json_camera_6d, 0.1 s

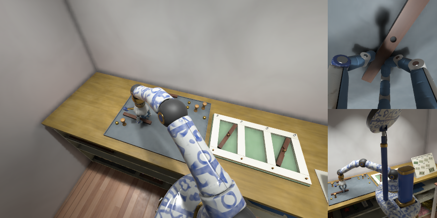R -136 66 906, 0 63 78, 40 -71 58, 14, tips 0 -21 145, 5 10 140, -5 10 140. Base. Camera 773, 0 -63 -78
{"arm": {"position": [-0.136, 0.066, 0.906], "rotation": [-0.916, -0.316, 0.248, 0.402, -0.712, 0.576], "gripper": 0.014, "thumb": [0.000, -0.021, 0.145], "index": [0.005, 0.010, 0.140], "middle": [-0.005, 0.010, 0.140]}, "base": [0.000, 0.000, 0.000]}

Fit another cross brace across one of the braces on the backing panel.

{"arm": {"position": [-0.113, 0.059, 0.890], "rotation": [-0.939, -0.271, 0.213, 0.345, -0.730, 0.591], "gripper": 0.017, "thumb": [0.000, 0.010, 0.126], "index": [-0.018, -0.011, 0.116], "middle": [0.017, -0.010, 0.117]}, "base": [0.000, 0.000, 0.000]}
